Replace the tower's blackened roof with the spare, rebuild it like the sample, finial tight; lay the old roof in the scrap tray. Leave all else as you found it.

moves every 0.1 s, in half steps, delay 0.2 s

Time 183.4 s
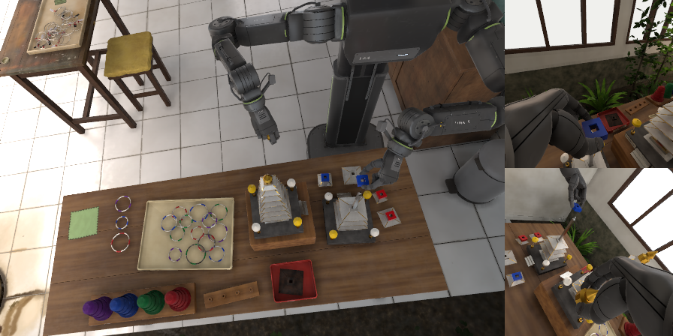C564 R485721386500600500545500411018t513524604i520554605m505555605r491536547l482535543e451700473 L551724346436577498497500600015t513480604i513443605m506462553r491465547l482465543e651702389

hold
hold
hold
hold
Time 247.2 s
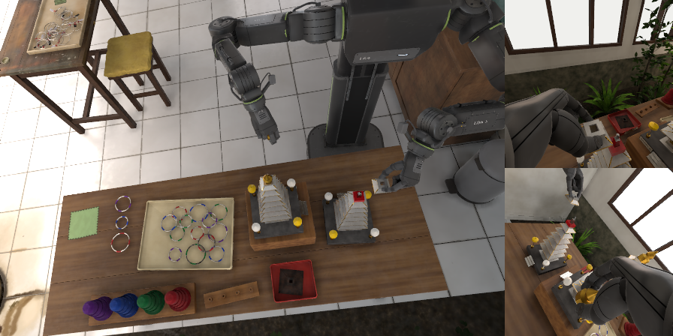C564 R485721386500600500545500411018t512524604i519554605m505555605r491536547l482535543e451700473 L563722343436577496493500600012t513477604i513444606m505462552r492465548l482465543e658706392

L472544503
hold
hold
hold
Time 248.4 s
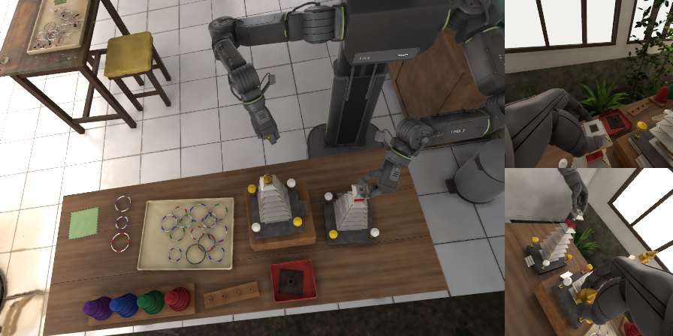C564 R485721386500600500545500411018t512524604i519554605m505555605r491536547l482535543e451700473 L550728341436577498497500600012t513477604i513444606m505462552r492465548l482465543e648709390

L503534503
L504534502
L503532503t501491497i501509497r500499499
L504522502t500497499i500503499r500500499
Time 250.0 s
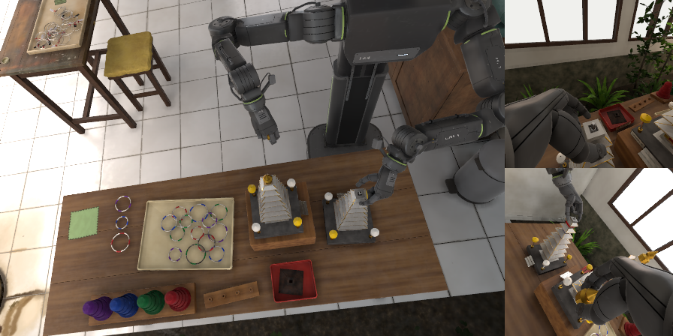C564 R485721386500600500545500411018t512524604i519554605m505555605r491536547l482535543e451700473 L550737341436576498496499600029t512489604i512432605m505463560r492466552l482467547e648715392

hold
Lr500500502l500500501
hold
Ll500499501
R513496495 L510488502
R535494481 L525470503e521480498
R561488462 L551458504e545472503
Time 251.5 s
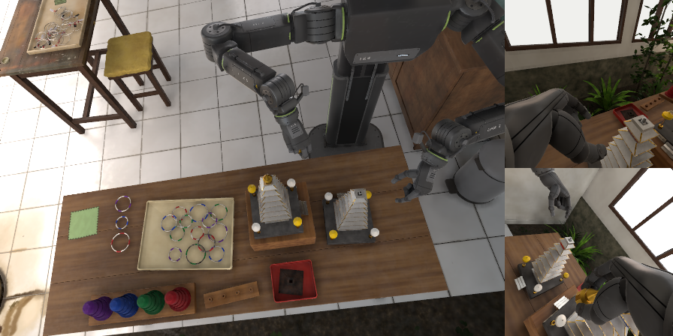C564 R510716368500600501545501411018t512524604i519554605m505555605r491536547l482535543e451681445 L577733340436576498496500600028t512489604i512433605m505464562r492466555l482467550e671710400

R618502425 L537506501
R618514426
R615528427
R603546435e588488404
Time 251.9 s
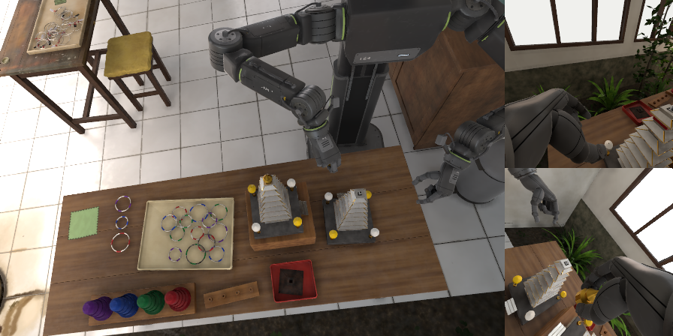C564 R529714356500600501545501411018t512524604i519554605m505555605r491536547l482535543e461670425 L590736340436577498497500600028t512489604i512433605m505464562r492466555l482467550e680710407

R586564447
R561570464
R535560481
R514542493
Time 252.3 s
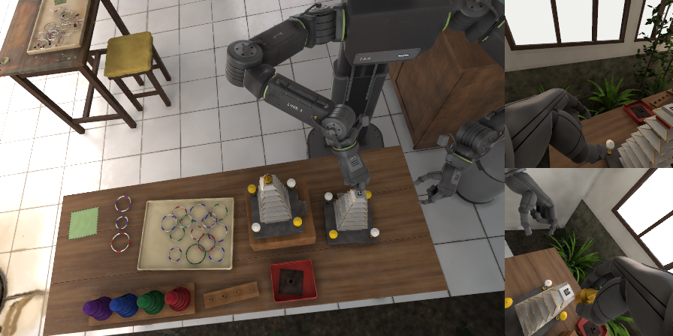C564 R545721344500600501545501411018t512524604i519554605m505555605r491536547l482535543e474667409 L590736340436577498497500600028t512489604i512433605m505464562r492466555l482467550e681710407

R503522499
hold
R499502502
hold
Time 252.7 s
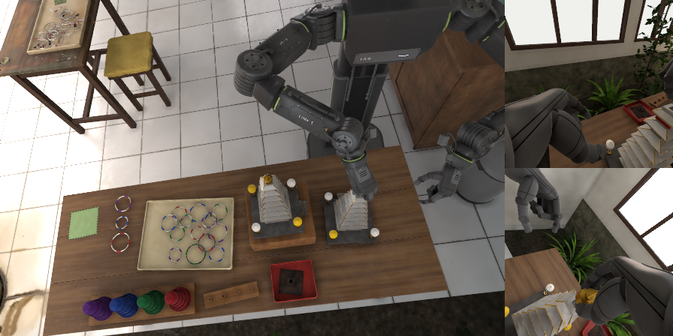C564 R550729341500600501545501411018t512524604i519554605m505555605r491536547l482535543e478669404 L590736340436577498497500600028t512489604i512433605m505464562r492466555l482467550e681710407

hold
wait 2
R497498503 L497498503
hold
hold
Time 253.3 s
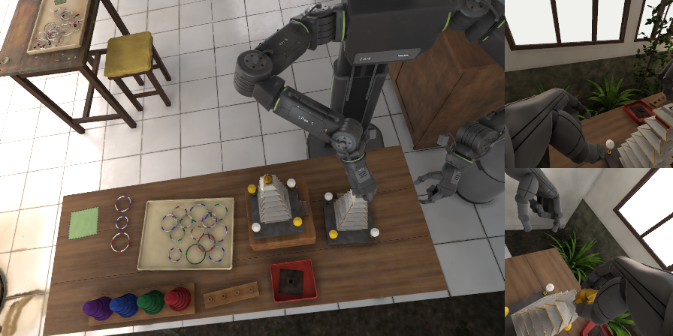C564 R550729341500600500545500411018t512524604i519554605m505555605r491536547l482535543e478670404 L590736340436577498497500600028t512489604i512433605m505464562r492466555l482467550e681710407

L499500502
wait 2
R500502504499502502500
R500506504
R500508504
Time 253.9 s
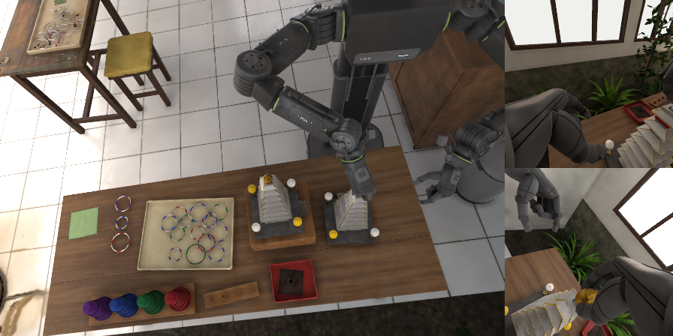C564 R549729341500600500545500411018t512524604i519554605m505555605r491536547l482535543e478670404 L590736340436577498497500600028t512489604i512433605m505464562r492466555l482467550e680710407

R498508504
R499506502
R499506502
R501504503
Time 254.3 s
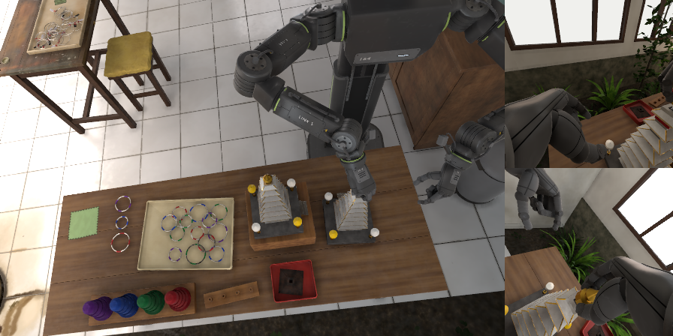C564 R549731341499600500544500410018t512524604i519554605m505555605r491536547l482535543e478670404 L590736340436577498497500600028t512489604i512433605m505464562r492466555l482467550e680710407

hold
hold
hold
R499498502
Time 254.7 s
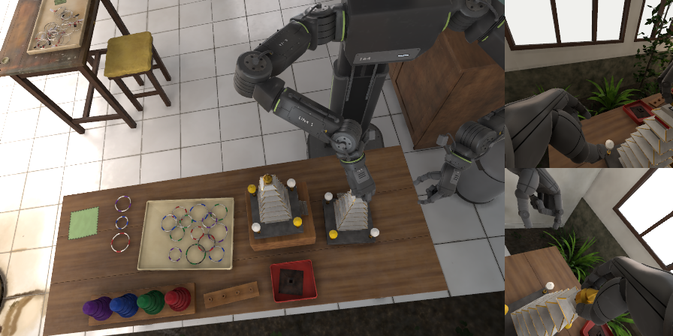C564 R549731341499600500544500410018t512524604i519554605m505555605r491536547l482535543e478671404 L590736340436577498497500600028t512489604i512433605m505464562r492466555l482467550e680710407

R498494504499500497500
R498490504
R501488503
R501490503
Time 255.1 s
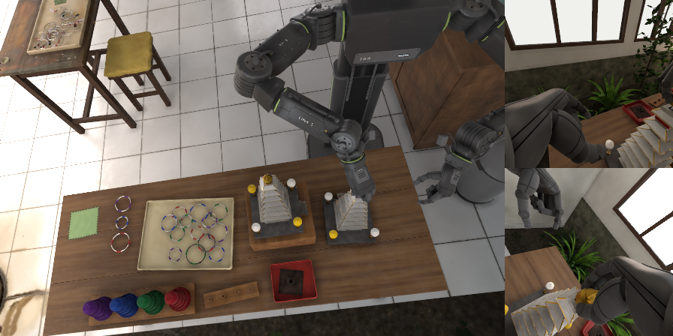C564 R549731341499600500544500410018t512524604i519554605m505555605r491536547l482535543e478671404 L590736340436577498497500600028t512489604i512433605m505464562r492466555l482467550e680710407

Rt500512497m500493498
hold
hold
R499498502
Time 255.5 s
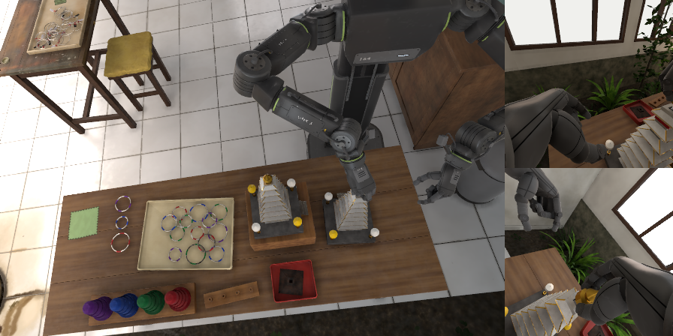C564 R549730342501600500544499410018t512524604i519554605m505555605r491536547l482535543e477670405 L590736340436577498497500600028t512489604i512433605m505464562r492466555l482467550e680710407

R497500501501498503500
R497504501
R499506502
R501508503
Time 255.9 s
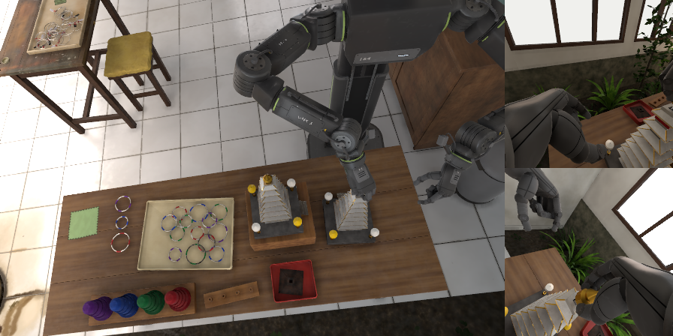C564 R549730341501600500544499410018t512524604i519554605m505555605r491536547l482535543e477670405 L590736340436577498497500600028t512489604i512433605m505464562r492466555l482467550e680710407

R501506503
hold
R499502502
hold
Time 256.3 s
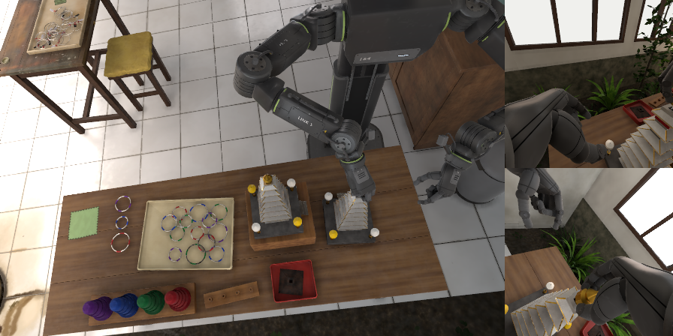C564 R549731341499600500545500411018t512524604i519554605m505555605r491536547l482535543e478671404 L590736340436577498497500600028t512489604i512433605m505464562r492466555l482467550e680710407

hold
R501496503
R501494503499502497500
R499490502
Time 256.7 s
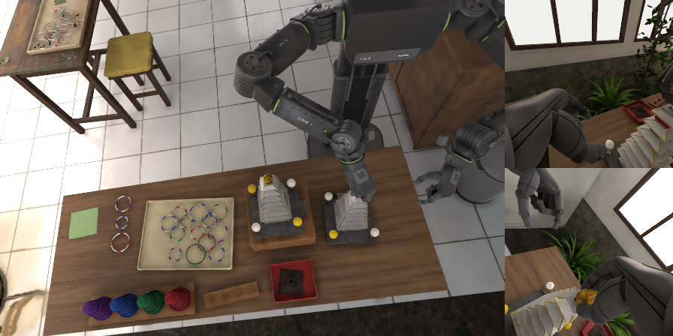C564 R549731341499600500545500411018t511524604i519554605m505555605r491536547l482535543e478671404 L590736340436577498497500600028t512489604i512433605m505464562r492466555l482467550e680710407

R499488502t502512497i499495499m500493497
R498488504500500500500
R500492504
hold
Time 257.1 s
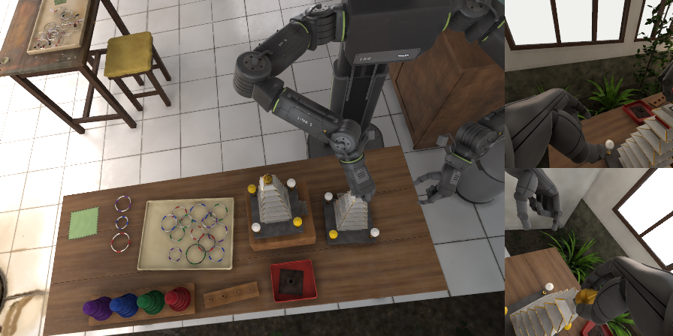C564 R549730341501600500544500410018t512524604i519554605m505555605r491536547l482535543e477671404 L590736340436577498497500600028t512489604i512433605m505464562r492466555l482467550e680710407

hold
hold
R502502501
R502506501e507498494
R502508501
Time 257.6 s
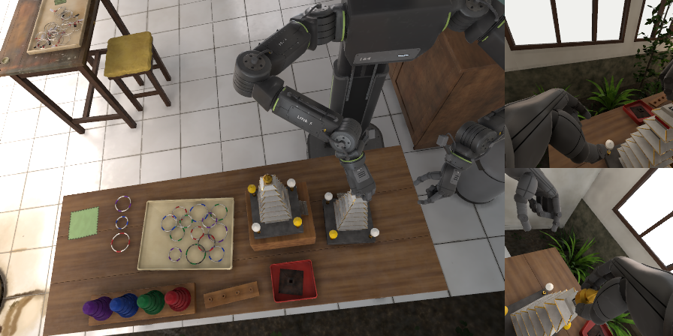C564 R549729341500600500545500411018t512524604i519554605m505555605r491536547l482535543e477670405 L590736340436577498497500600028t512489604i512433605m505464562r492466555l482467550e680710407

R502508501
R501506503
R501506503
hold
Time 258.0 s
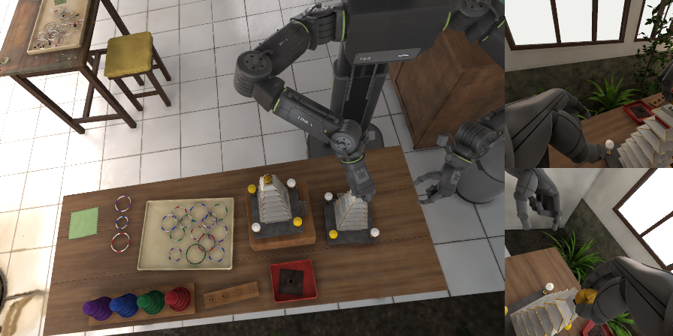C564 R549731341500600500545500410018t512524604i519554605m505555605r491536547l482535543e478670404 L590736340436577498497500600028t512489604i512433605m505464562r492466555l482467550e680710407

hold
hold
hold
R501504503
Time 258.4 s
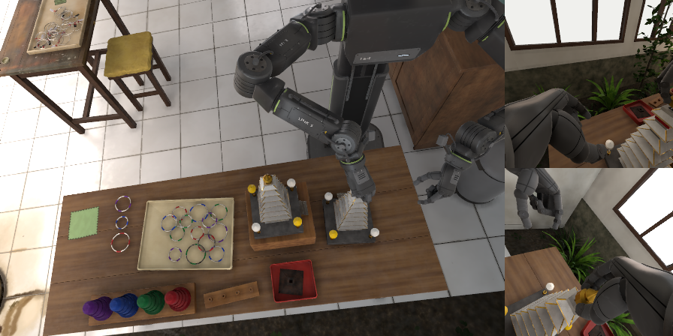C564 R549732341500600500545500411018t512524604i519554605m505555605r491536547l482535543e478671404 L590736340436577498497500600028t512489604i512433605m505464562r492466555l482467550e680710407

R501508503500502500500
R499508502500516500500
R499504502500532500500
R499502502499544502500
R499502502499548502500
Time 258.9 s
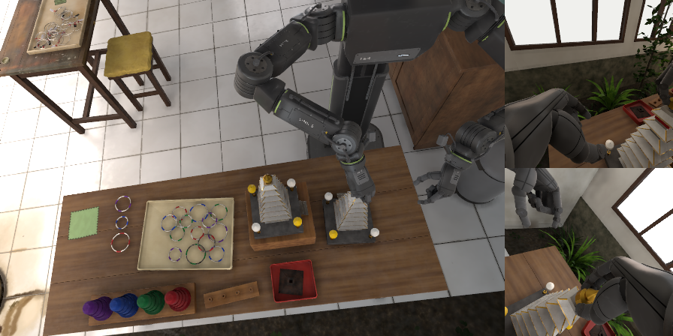C564 R549733341500600500541500409018t512524604i519554605m505555605r491536547l482535543e478671404 L590736340436577498497500600028t512489604i512433605m505464562r492466555l482467550e680710407

R499502502500550500500e527488484
R499500502500552500500
R499500502500552500500
R499502502500552500500
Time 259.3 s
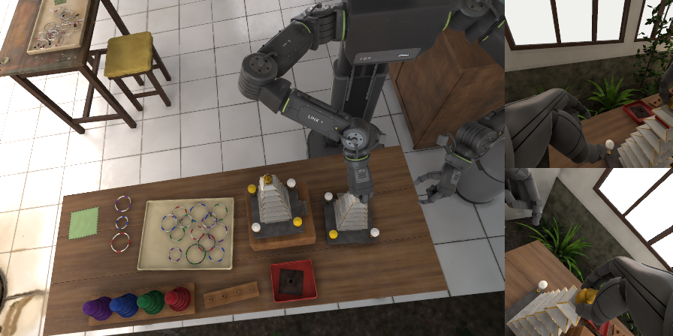C564 R550733341500600500516500401018t512524604i519554605m505555605r491536547l482535543e481670402 L590736340436577498497500600028t512489604i512433605m505464562r492466555l482467550e680710407

R499502502500552500500
R499502502500552500500e542486480
R499500502499552502500e552468482
R499500502499550502500t501509498i499496499m500495499e559454486
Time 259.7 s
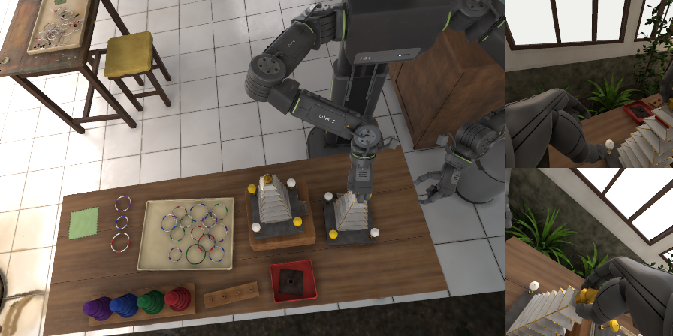C564 R550733341500600500487500401018t512524604i519554605m505555605r491536547l482535543e486669399 L590736340436577498497500600028t512489604i512433605m505464562r492466555l482467550e680710407

R499500502499538502500t500503500i500499500m500498500
Rt500499500i500501500m500501500
R497500503500498500500i500501500e505488503
R496498505500476500500t501498500i500502500m500502500
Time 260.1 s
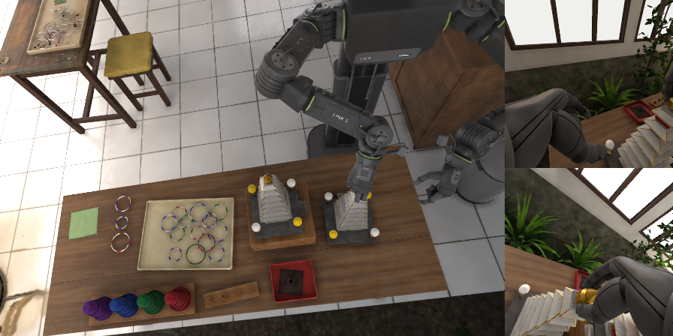C564 R550733341500600500465500406019t512523604i519554605m505555605r491536547l482535543e494663396 L590736340436577498497500600028t512489604i512433605m505464562r492466555l482467550e680710407

R496496505500460500500t501498500i500503500m500502500
R497496505500448500500t500495500i500505500m500505500r500499501l500500501
R498498504500424500500t500496500i500505500 L498498504
R499498502500398500500r500500504l500498504e435518532
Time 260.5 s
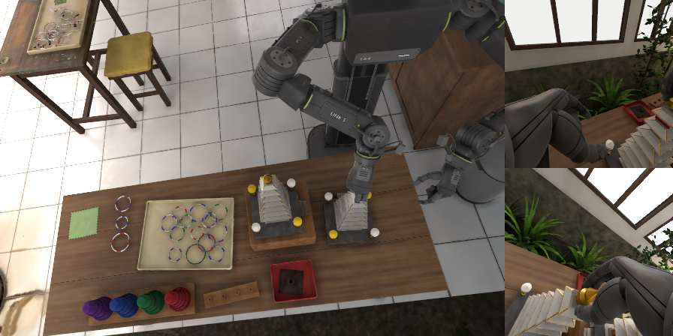C564 R549733341500600500475500403024t512520605i519557605m505558605r491536547l482535543e493662397 L590736340436577498497500600028t512489604i512433605m505464562r492466555l482467550e680710407

R499498502501378498500r500499503l500499503
R497498503501370498500r500499506l501499505
R497496501499368497500t501500500
R498496499497370497500r500499504l501499502e466574502
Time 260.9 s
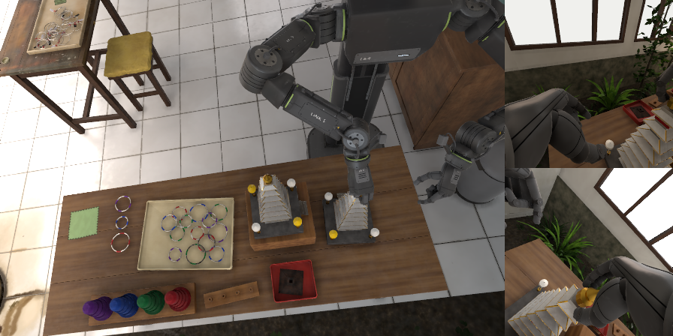C564 R549733341499600502529502404032t512517605i519561605m505561605r491535550l481534546e484664402 L590736340436577498497500600028t512489604i512433605m505464562r492466555l482467550e680710407

R501496498497368497500r500500502l500500501
R500498500500366496500t500503500i501498500m500498500l500500501
R499498502500364496500t500505500i501495500m500495500
R501498503500366496500t500505500
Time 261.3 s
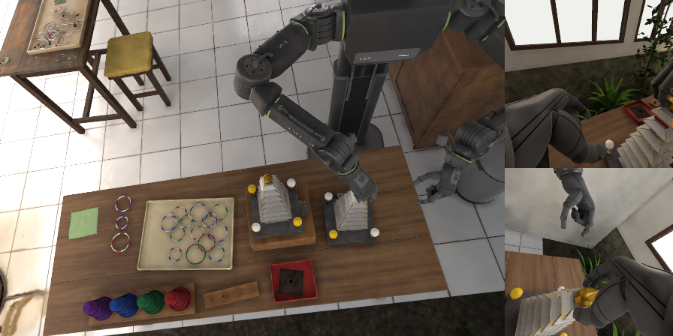C564 R549733341498600501580502439032t513517605i519561605m505561605r491534555l482533549e477673404 L590736340436577498497500600028t512489604i512433605m505464562r492466555l482467550e680710407

R503498503500380496500t500505500i500495500m500495500e574540448
R504498506500398496500t500502500i499499500m500499500e576512454
R504498506501412498500t500505499i499497499m500498499r500500499l501500499e579482462
R500498504498430499500t501510497i499496498m500496498r500500497l501500498e576452469
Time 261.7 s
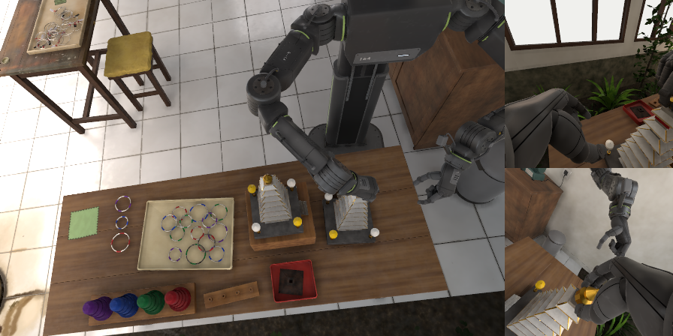C564 R549733341499600500600501508022t513522605i520557605m505557605r491534555l482533550e484684397 L590736340436577498497500600028t512489604i512433605m505464562r492466555l482467550e680710407

R501496503498454499500t501512496i499495498
Rt500513496i500495499m500494498l500500498
Rr500500498l500500498e518486495
R501496503499498502500r500500498
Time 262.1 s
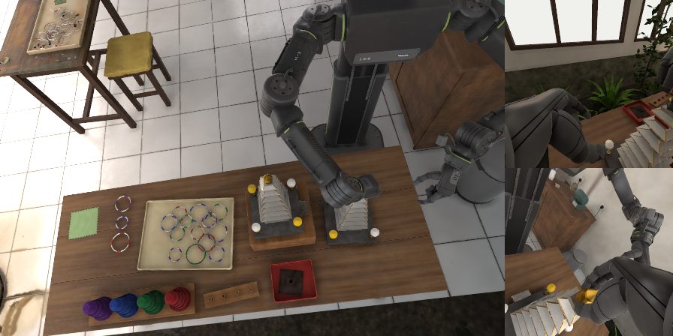C564 R549733341501600500587499549019t515524604i519555604m505556604r491534553l482533548e495680392 L590736340436577498497500600028t512489604i512433605m505464562r492466555l482467550e680710407

Rt498512497r500500498l501500498
Rr500500498
R501498503499504502500t498511497m500495499r500500498l500501498
R501498503499538502500t498512496r500501498
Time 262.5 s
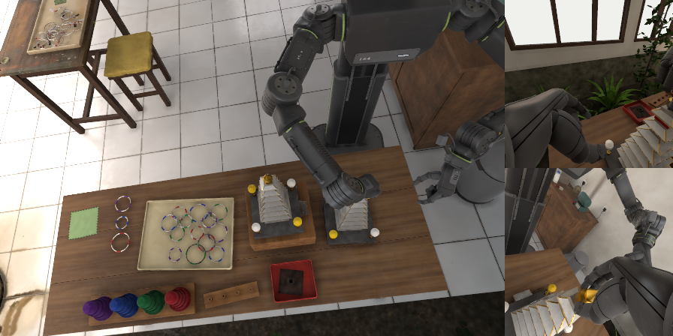C564 R549733341501600500586499551018t515524604i520554605m506555605r492534551l482533546e496678391 L590736340436577498497500600028t512489604i512433605m505464562r492466555l482467550e680710407

R499498502499582502500r500501498l500500498
R499498502499620502500t497510497i499496499m499496498l500501499
R499498502498640499500t498508498i499497500r500501499l500501499
R499498502499644497500t499509497i499496499r500501499
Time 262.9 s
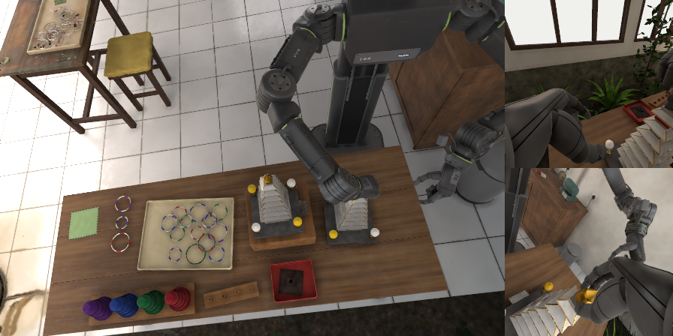C564 R549733341499600500596501529018t514524604i520554605m506556605r492535548l482534544e492677393 L590736340436577498497500600028t512489604i512433605m505464562r492466555l482467550e680710407

R502498501497642497500t500510497i499495499m500493498e476410546
R504496502497626497500t502511497i499494498r500501499
R503496503497608497500
R501496503499594497500m500495498e575388515
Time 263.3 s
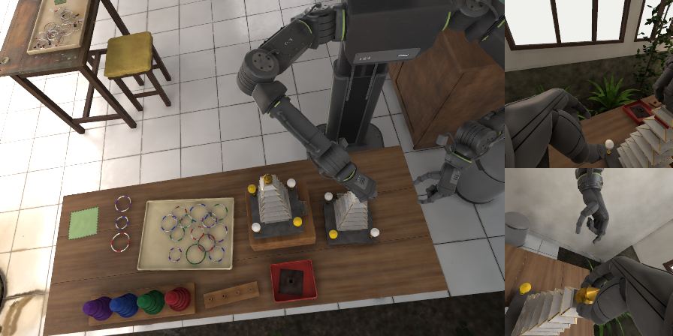C564 R549733341498600501592502461018t512525604i520555605m505556605r492535547l482535543e482667402 L590736340436577498497500600028t512489604i512433605m505464562r492466555l482467550e680710407

R500496504501588498500e560426508
R500498504500600500500e529482494
R501496503498616499500e508528477
R498496499496632498500e511552461
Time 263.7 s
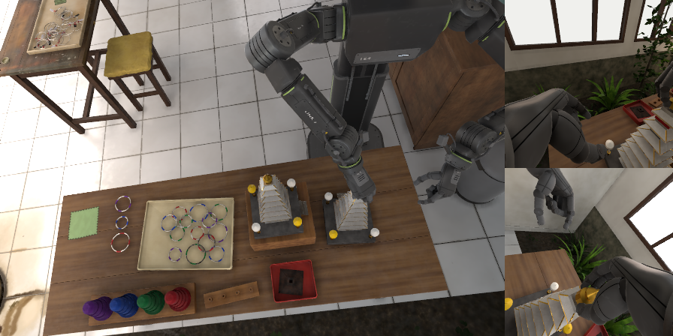C564 R549733341499600501552502415018t511524604i520554605m505555605r492536547l482535543e491649405 L590736340436577498497500600028t512489604i512433605m505464562r492466555l482467550e680710407

R498494499494642499500
R498496499496648500500t504510497i498493498
R499496502497650501500e619498458
R499498502499650502500e644480469
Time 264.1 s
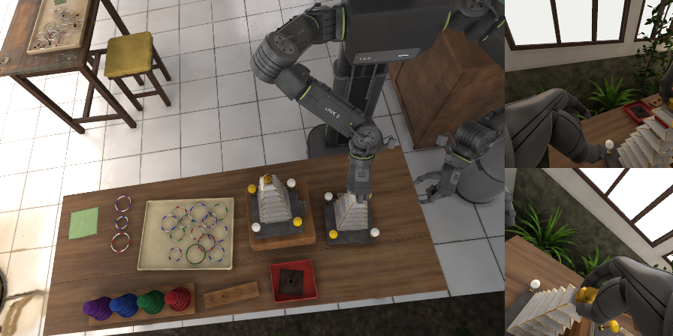C564 R549733341500600501484501401018t512524604i521555605m505555605r492536547l482535543e494654401 L590736340436577498497500600028t512489604i512433605m505464562r492466555l482467550e680710407

R498496504499646502500t501511497i499495498m500497499e645484477
R500496504499612502500t500505499i500498500m500499500
R500496504499570502500t500501500i500501500m500501500e566504491
Rt501499500i500501500m500501500
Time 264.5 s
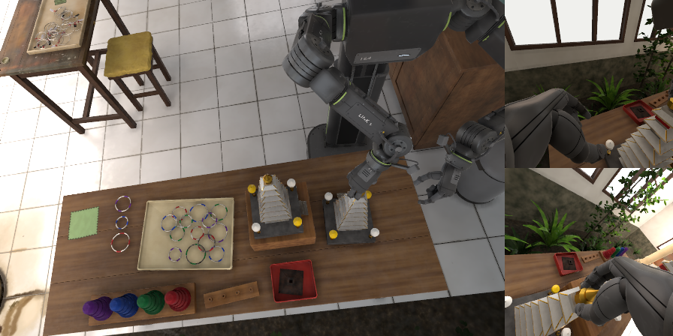C564 R549733341500600500417500444018t513523604i520554605m505554604r492536547l482535543e513652395 L590736340436577498497500600028t512489604i512433605m505464562r492466555l482467550e680710407

R497498503500508500500t501498500i500502500m500501500
R498498504500468500500t501498500i500502500m500502500
R499498502500420500500t500496500i500504500m500504500e452478518
R498500504501380498500
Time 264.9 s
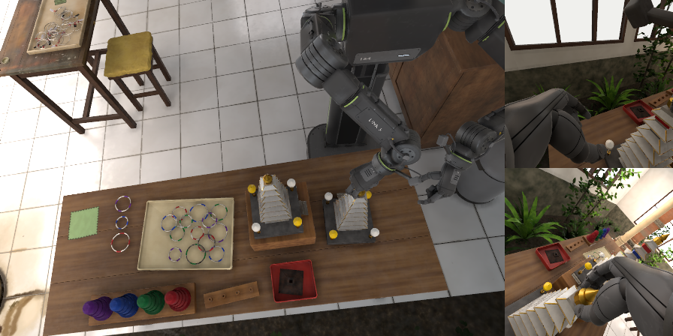C564 R549733341500600500408500462023t513521604i520557605m505556605r492536547l482535543e521652394 L590736340436577498497500600028t512489604i512433605m505464562r492466555l482467550e680710407

R498500504501360498500i500503500m500503500r500500501l500500502e369512521
R499500506501352498500m500502500r500498505l500499503e333560518
R498498504499350497500i500501500r500499504l501498505e326586524
R497498503498350499500m500501500r500498504e349586532
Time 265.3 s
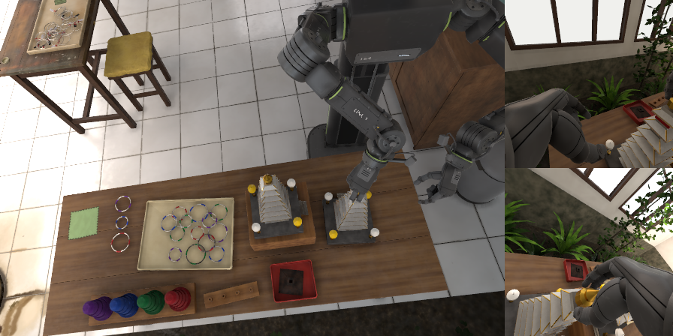C564 R550733341500600501447501415030t512518604i520560605m505560605r492536548l482535544e510649397 L590736340436577498497500600028t512489604i512433605m505464562r492466555l482467550e680710407

R495498502498352499500r500498503l500500502e380576535
R497498503498356499500r500499503l500500501
R497496501497362497500l500500501
R499496497497366497500l500500501e455586506
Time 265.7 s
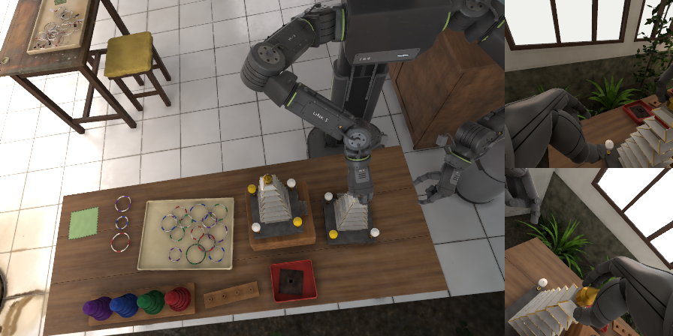C564 R549733341498600502526502404031t512517604i520561605m505561605r492533553l482533548e486661402 L590736340436577498497500600028t512489604i512433605m505464562r492466555l482467550e680710407

R499496497498364495500r500500501l500500501
R499498497500360496500
R498498499501354494500
R501496503501362494500t500505500i500496500m500496500r500501501e565550449
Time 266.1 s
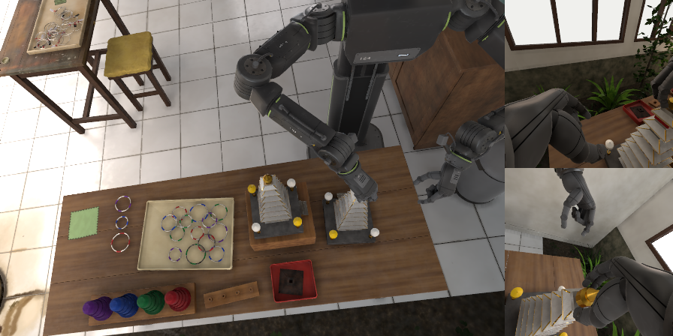C564 R549733341497600501585503447031t512517604i520561605m505561605r492533555l482533549e478673404 L590736340436577498497500600028t512489604i512433605m505464562r492466555l482467550e680710407

R505496504501380494500
R504496506500402496500i500496500m500496500e576508455
R504500506501416498500t500504500i500496500m500496500e577484461 Le500492496
R500498504498434499500i499499500m500499500e574456468
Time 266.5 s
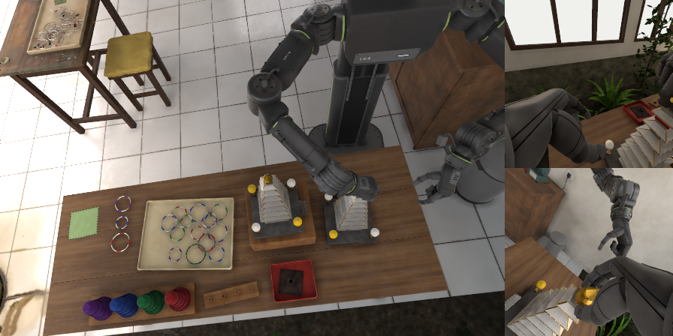C564 R549733341500600500599500517024t513521604i520558605m505558605r492534556l482533549e485683397 L590736340436577498497500600028t512489604i512433605m505464562r492466555l482467550e680710407

R499496502497458501500t501507498i499498499m500498499r500500498l500500499
R500496500497480501500t501513496i499496498m500496498l501500498
Ri500496499r500500497
Rt500512497i500495499m500495498l501500498
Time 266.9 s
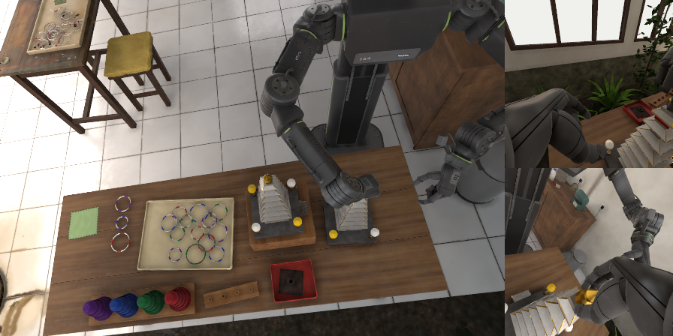C564 R549733341501600500587499548021t513522605i519555605m505556605r492534555l482533549e495679392 L590736340436577498497500600028t512489604i512433605m505464562r492466555l482467550e681709406

Rm500495499r500500498l500500498
R500498504499506502500r500500498l500500498
R501498503499542502500r500500498l500500498e471486515
R500498504499586502500r500500498
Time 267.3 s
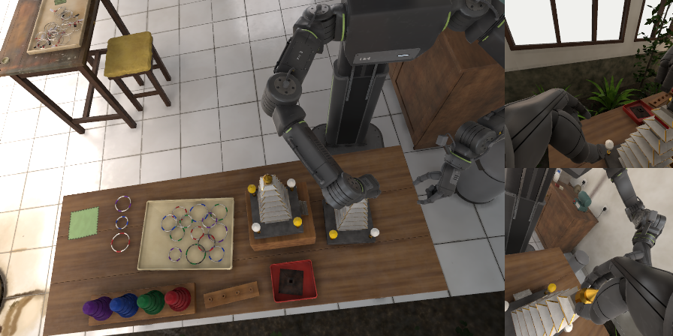C564 R549733341501600500586500551018t513524604i520555605m505555604r492534552l483533547e496678391 L590736340436577498497500600028t512489604i512433605m505464562r492466555l482467550e681709407

R498498504500622500500r500500498l500501498
R498498504499640497500
R499498502499642497500r500501498e440444554
R501498503499640497500
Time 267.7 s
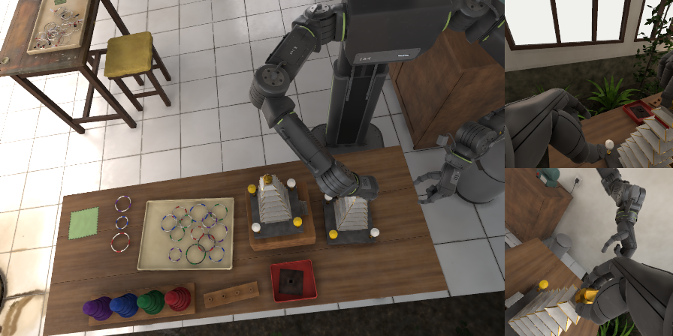C564 R549733341498600500600502508018t512524604i520555605m506555605r492534550l482534544e488675396 L590736340436577498497500600028t512489604i512433605m505464562r492466555l482467550e681709407

R504498502499624497500
R503498503497608497500
R501498503499592497500t502511497i498494499r499501499l500501499e577390514
R498498504501590498500e557434506
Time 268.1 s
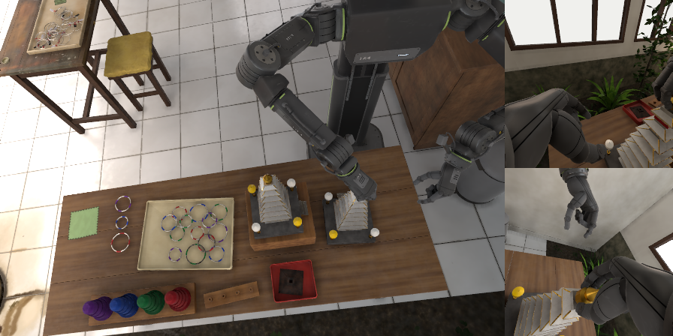C564 R549733341498600500579501438018t512524604i520555605m506555605r492535548l482534544e483662403 L590736340436577498497500600028t512489604i512433605m505464562r492466555l482467550e681709407

R498498504500602500500e521494492
R499498502498622499500e505536474
R498496499496638500500m500493497e517554457
R498496499496646500500
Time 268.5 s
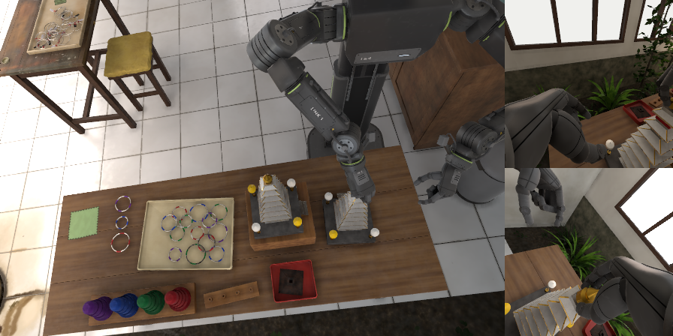C564 R549733341499600502545502411018t512525604i520555605m505556605r491536547l482535543e492648405 L590736340436577498497500600028t512489604i512433605m505464562r492466555l482467550e681709406

R497498501496650500500
R499498502497650501500e624492460
R499498502499650502500m499496499e646480470
R499496502499640502500t500509498i499496499m500497499e644484478
